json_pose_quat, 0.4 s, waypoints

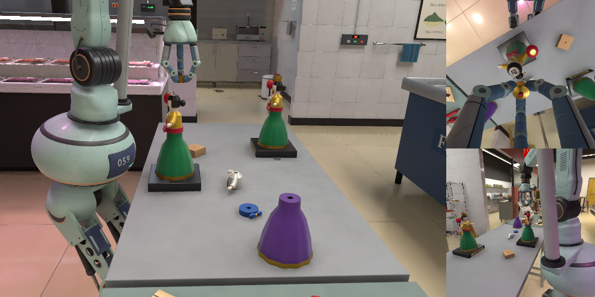R 298 -50 313, 2 1 -100, 52 85 2, 18, tips 0 -17 146, 15 9 146, -14 8 146. Base. Camera 774 -981 476, -33 88 -33, 93 36 3
{"arm": {"position": [0.298, -0.050, 0.313], "rotation": [0.009, 0.270, 0.963, 0.008], "gripper": 0.018, "thumb": [0.000, -0.017, 0.146], "index": [0.015, 0.009, 0.146], "middle": [-0.014, 0.008, 0.146]}, "base": [0.000, 0.000, 0.000]}

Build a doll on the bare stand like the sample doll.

{"arm": {"position": [0.286, -0.059, 0.319], "rotation": [0.002, 0.270, 0.963, 0.002], "gripper": 0.003, "thumb": [0.000, -0.005, 0.141], "index": [0.000, 0.000, 0.138], "middle": [0.001, -0.001, 0.138]}, "base": [-0.001, 0.000, 0.000]}
